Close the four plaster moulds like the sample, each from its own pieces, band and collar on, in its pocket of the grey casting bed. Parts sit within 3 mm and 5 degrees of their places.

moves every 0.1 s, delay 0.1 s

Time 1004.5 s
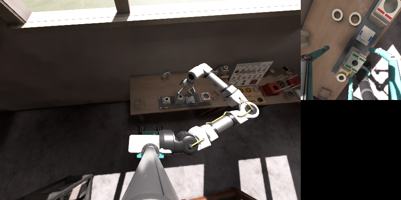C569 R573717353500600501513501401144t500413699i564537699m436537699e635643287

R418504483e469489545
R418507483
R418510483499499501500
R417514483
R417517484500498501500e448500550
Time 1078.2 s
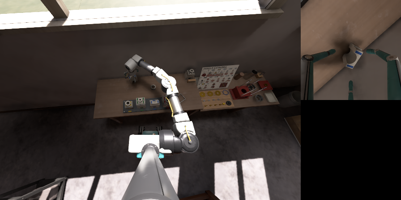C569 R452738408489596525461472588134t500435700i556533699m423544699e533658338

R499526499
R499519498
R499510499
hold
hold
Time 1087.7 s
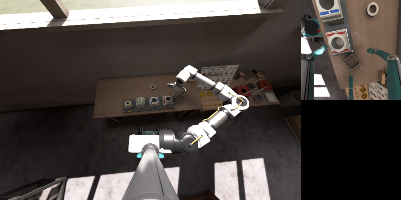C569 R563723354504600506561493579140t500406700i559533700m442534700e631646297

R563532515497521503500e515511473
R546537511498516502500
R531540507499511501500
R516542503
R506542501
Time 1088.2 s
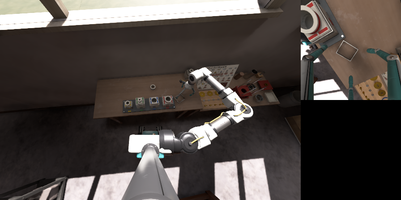C569 R587737360500600500581500559140t500406700i559533700m442534700e636652287

R501540500
R499536499
R499529499
R499521499
R499512499
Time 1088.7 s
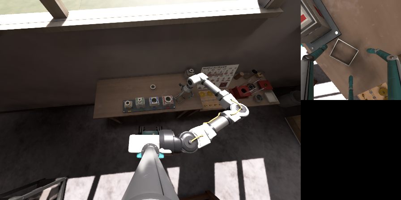C569 R589753361500600499582500557140t500406700i559533700m442534700e635657288

hold
hold
hold
hold
R499501499
R499504499
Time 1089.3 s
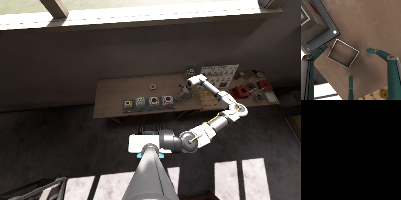C569 R589757361500600500582500557140t500406700i559533700m442534700e635658289

R499510498
R498513498
R498513499
R499510499
R499506499
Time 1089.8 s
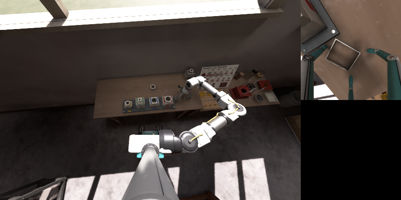C569 R589761361500600500582500557140t500406700i559533700m442534700e634660290

hold
hold
hold
Rt500504499i490495500m510494500
Ri479488500m521488500
Rt500506500i479488500m521488500
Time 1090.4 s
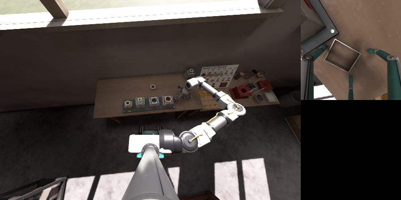C569 R589763361500600500582500557135t500407699i556532700m444532700e634660290

Rt500509501i482490500m518490500
Rt500510501i485492500m514492500
Rt500507500i486492500m510494500
Rt500510500i485489499m513491499
Rt500513501i485486497m514487497
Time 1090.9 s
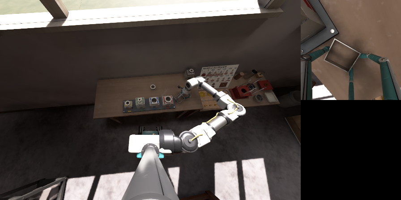C569 R589763361500600500582500557089t500416699i528519700m471519700e634660290

Rt500518502i487484495m514485496
Rt500524504i492483495m510484496
Ri497483495m506484495
Ri501482495m502484495
hold
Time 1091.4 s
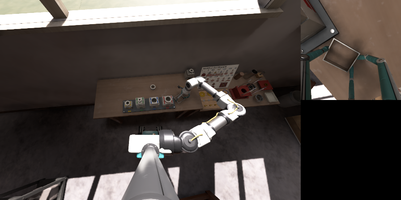C569 R589763361500600500582500557079t500414697i522515699m479515699e634660290

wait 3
R499497499
hold
hold
R499491499
R499482499
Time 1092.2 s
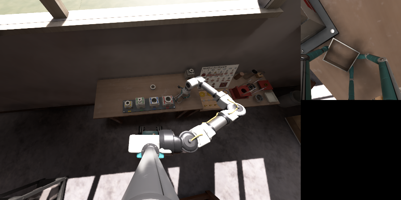C569 R589762361500600500582500557080t500413697i523514698m480514698e634660290

R499468499e504488494
R498456499e505485492
R497446499e505482492
R495441498500501500500
R486439495499503500500
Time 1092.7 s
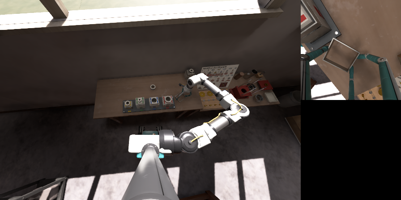C569 R589750361500600500582500557080t500413697i523514698m480514698e635655288

R475440492499506500500
R459445488499508500500
R445452484500511500500
R435461481500513500500
R429470479500514500500e482486529
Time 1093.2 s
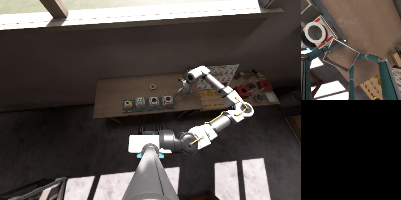C569 R577726357500600500587500550080t500413697i524514698m480514698e634649290

R426479478499515500500e478487534
R425486478499515501500e473488537
R425493477499515501500
R426498478500515501500
R429502478500515501500
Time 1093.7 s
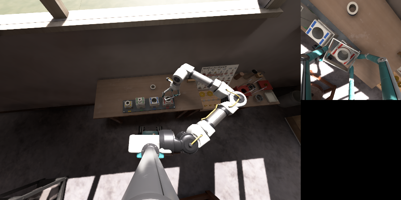C569 R547718349500600500595500531080t500413697i524514698m480514698e624643305

R433504480500514501500
R445506483500511501500
R457508486500508501500e473500522
R473510491500505501500
R485510494500503500500
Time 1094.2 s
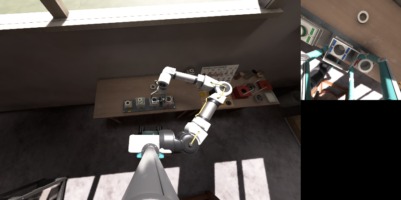C569 R523720341500600500599500513080t500413697i524514698m480514698e608643320

R494511497
R497511498
R499510499500500501500
R499509499
R499508499
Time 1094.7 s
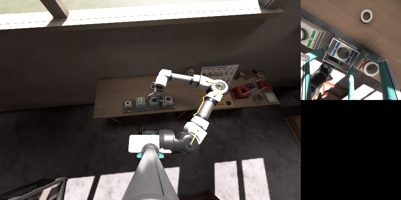C569 R519725340500600500599500510080t500413697i524514698m480514698e605644323

R499506499
hold
R499501499
hold
hold
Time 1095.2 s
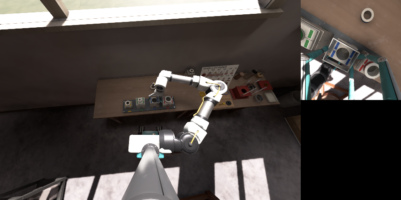C569 R519728340499600500599501510080t500413697i524514698m480514698e606646323

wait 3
R498500499
R498502498500501499500
R499504498
R499505498
R499506498
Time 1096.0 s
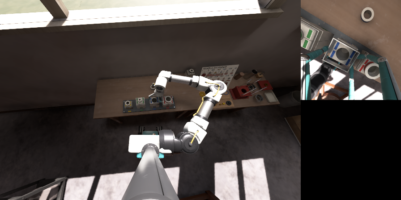C569 R519729340500600500600500510080t500413697i524514698m480514698e605646323

R499506499
R499506499
R499506499
R499506499
R499506498
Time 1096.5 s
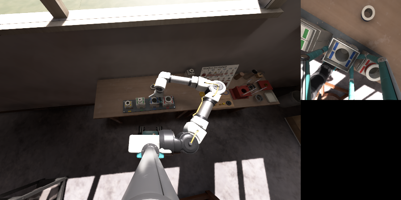C569 R519732340500600500600500509080t500413697i524514698m480514698e605648323

R499506499
R499507499
R499506499
R499506499
R498506499
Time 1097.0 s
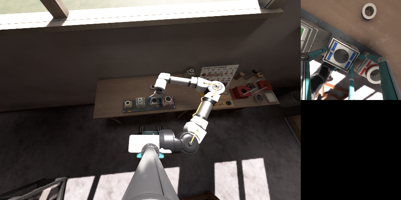C569 R519736340500600500600500510080t500413697i524514698m480514698e605649324

R498506499
R499506499
R499506499
hold
hold
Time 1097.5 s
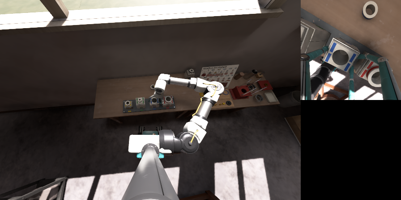C569 R519739340500600500600500510080t500413697i524514698m480514698e605651324

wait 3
R499499499
R499500499
hold
hold
Rt500497502i516509501m485509501
Rt500501503i519511502m482511502
Rt500503504i520512502m480512503
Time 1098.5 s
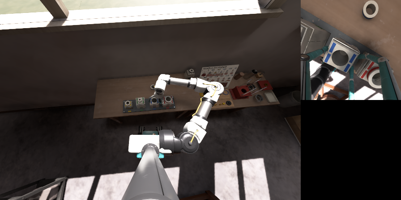C569 R519739340500600500600500510084t500413698i526515698m478516698e605652324

Rt500498501i516510499m484510499
Rt500491499i506504499
Rt500483495i499500499m497502498
Rt500489496i496498500m501499500
Rt500501500m501497501
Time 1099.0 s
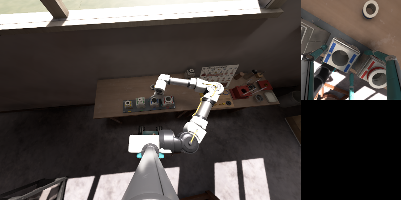C569 R519740340500600500600500509127t500402698i548528699m453530698e605652324

Rt500507502
Rt500506502i500499500
Ri501500501m500499501
Rt500502501
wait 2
R499492499
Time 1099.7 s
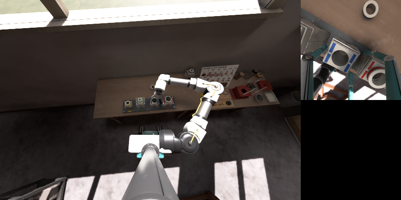C569 R519740340500600500600500509122t500406699i547527700m454527700e605652324

R499484499
R498472500
R497465503e502481498
R495465514
R493471527
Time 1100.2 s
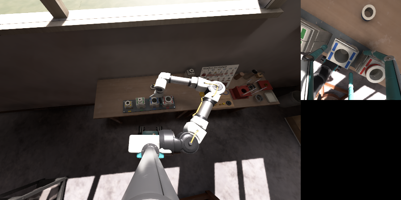C569 R519732340500600500600500509122t500406699i547527700m454527700e605648323

R489483545
R485495560
R482506573
R481514579
R482521577
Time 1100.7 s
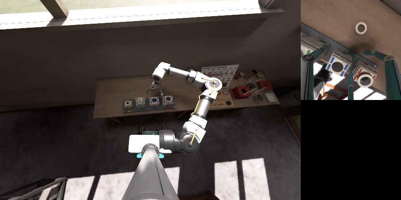C569 R514726360500600499600500510122t500406699i547527700m454527700e597645328

R484526570
R487530555
R491533540e472517510
R495534523
R497533511
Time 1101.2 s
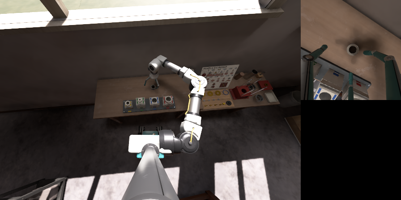C569 R509737386500600498600500510122t500406699i547527700m454527700e580653335

R498531503
R499529500
R499524499
R499519499
R499511499
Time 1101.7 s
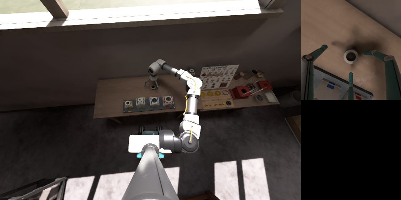C569 R508750390500600500600500509122t500406699i547527700m454527700e577659336

hold
hold
hold
hold
Rt500507501i492495500m508496500
Rt500521505
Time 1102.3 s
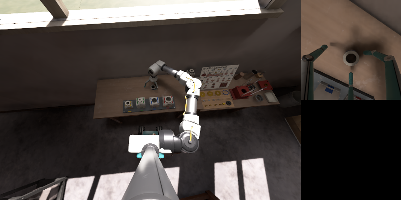C569 R508753390500600500600500510121t500406700i546527700m454527700e577661336

Rt500521505
Rt500517502
Rt500510500
Rt500509499
Rt500509499
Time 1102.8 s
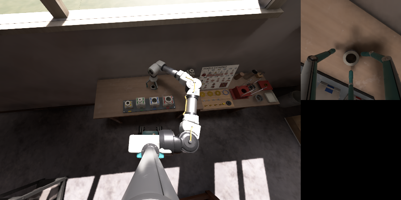C569 R508753390500600500600500509091t500434704i539523700m461523700e577661336

Rt500509499
Rt500509498
Rt500509498
Rt500509498
Rt500506498
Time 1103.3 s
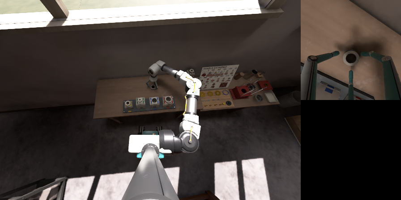C569 R508753390500600500600500509080t500450701i539523700m461523700e577661336

hold
Rt500501499
R499501499
R500503499
R500508499
R500514499501499500500
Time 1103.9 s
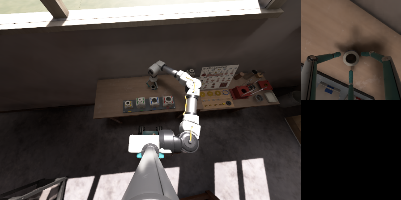C569 R508754390500600500600500509077t500455699i539523700m461523700e577661336

R500517499
R499515499
R499510499500500500500
hold
hold
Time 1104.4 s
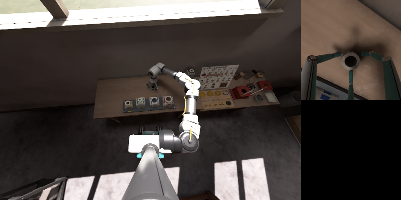C569 R508760390500600500599500510077t500455699i539523700m461523700e576664336

R499500499
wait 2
Rt500511500i490494500m510494500
Ri488493500m512493500
Rt500508500
Rt500503500
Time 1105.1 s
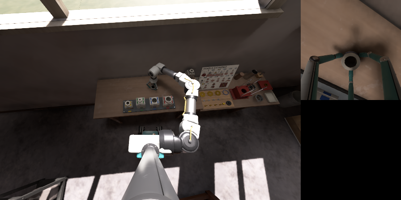C569 R508761390500600500599500510059t500464699i531518700m469518700e576665336

Rt500505500i493496499m506495499
Rt500506500i490495498m509493498
Rt500508500i488493497m511492498
Rt500509499i486492496m514491497
Rt500510498i484491496m517490496
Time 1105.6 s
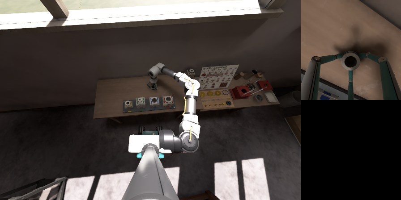C569 R508760390500600500599500510056t500465701i529517700m470516700e576665336

Rt500511496i483490495m518490495
hold
hold
hold
R499491499
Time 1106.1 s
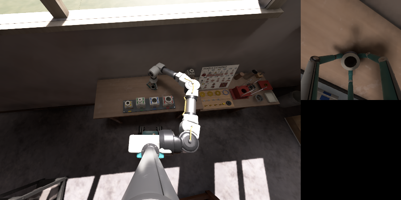C569 R508761390500600500599500510055t500465699i529516699m470516700e576665336

R499482498
R499469496
R499459490500500499500
R499450480500500498500
R499445466500500497500
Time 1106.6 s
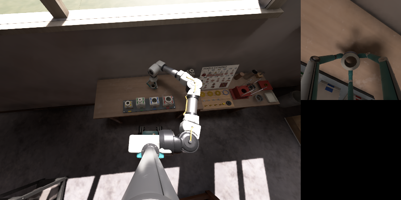C569 R508751388500600500599500510055t500465699i529516699m470516700e578660336

R499442450500500496500
R500443437500500495500
R500448428500500494500
R500454424500500493500e512465492
R500463425500500493500e507472494
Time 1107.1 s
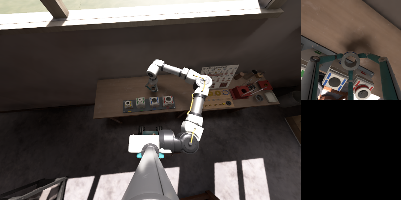C569 R509728366506600502599494510055t500465699i529516699m470516700e586647333

R500471429499500493500e502477496
R500482441499500494500e500486498
R500491455e498493499
R499499471e498499500
R499504484e499502500
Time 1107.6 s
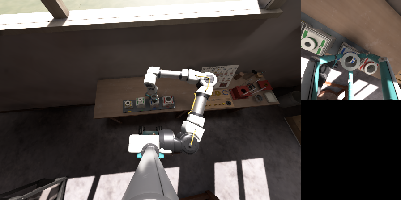C569 R510719342514599503598486510055t500465699i529516699m470516700e588637332

R499509492499500499500
R499512497
R499513498
R499513499
R499512499
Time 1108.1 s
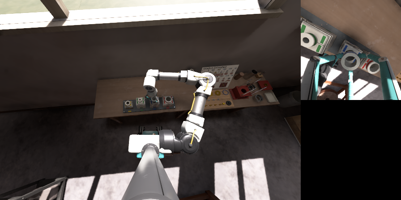C569 R510724339515599502598485510055t500465699i529516699m470516700e587639332

R499510499
R499506499
R499503499
hold
hold
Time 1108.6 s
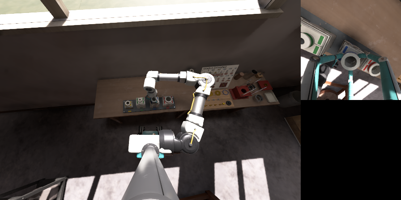C569 R510727339515599501598485510055t500465699i529516699m470516700e587641333

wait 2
R499500499
R500502500
R500504500
R500505500
R498504499
R497503499500501501500
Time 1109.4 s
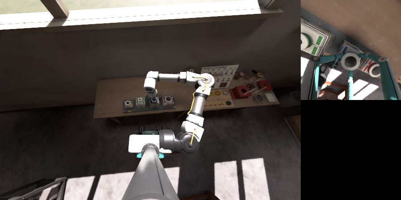C569 R510729339515599501598485510055t500465699i529516699m470516700e587642333

R498503499500500504500
R501504499500500507500
R504503499499500511500
R505503499499500512500
R504503499499500510500
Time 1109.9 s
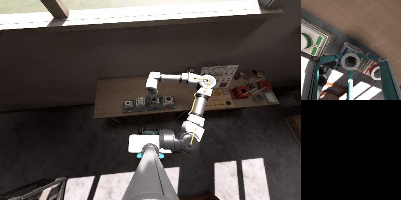C569 R510731339508600501599492510055t500465699i529516699m470516700e592644331

R502505499
R499505499
hold
Rt500502501i498499500m503500500
Rt500504502i497498501m505499500
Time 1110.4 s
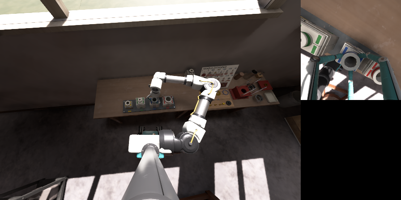C569 R511732339499600500599501510055t500465699i529516699m471516700e598647328

Rt500505502i495497500m508499499
R499499499t500507501i492495500m511497499
Rt500508499i489493499m513495498
Rt500509497i487492497m515492497
hold
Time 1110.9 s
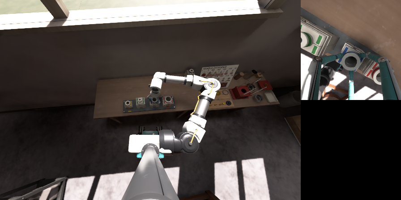C569 R510732339499600500599501510056t500466701i530517701m471518700e598647328

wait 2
Rt500493500i508505500m494503500
Rt500476501i521512501m479512501
Rt500476501i521512501
Rt500476499i521512499m479512500
Rt500478498i521512497m479512497
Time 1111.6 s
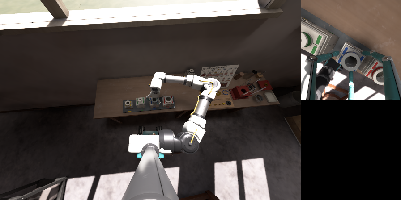C569 R511732339500600500599500510097t500444701i548527702m454528701e598647328

Rt500483499i516510498m482509498
Rt500489499i510506499m488506499
Rt500496500
hold
hold
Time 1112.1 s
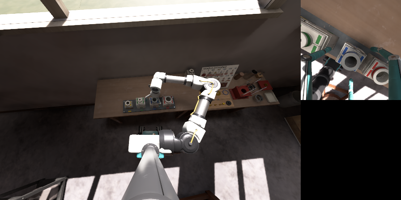C569 R511732339499600500599501510148t500419699i569540699m431540699e598648328

hold
R499495499
R499490499
R499481499
R499471499
R498461499
R498454499
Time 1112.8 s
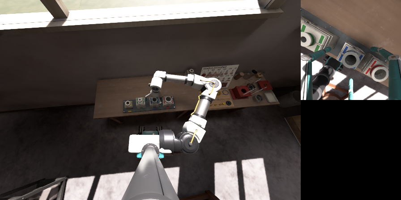C569 R511727339499600500599501510148t500419700i570540699m431540699e598645327

R499455499
R499459499
R499469499
R499479499
R498488498
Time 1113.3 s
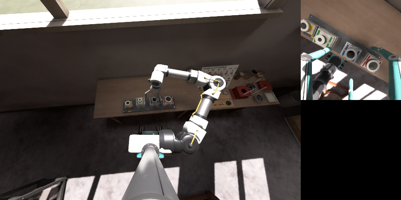C569 R511710339499600500599501510148t500419700i570540699m431540699e599637326

hold
R499497499
hold
R499499499
hold
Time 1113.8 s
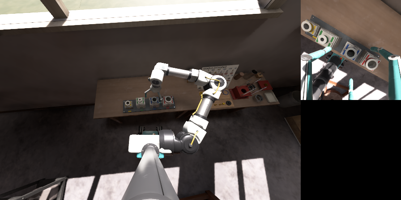C569 R511707339499600500599501510148t500419700i570540699m431540699e598636326

hold
hold
hold
hold
hold
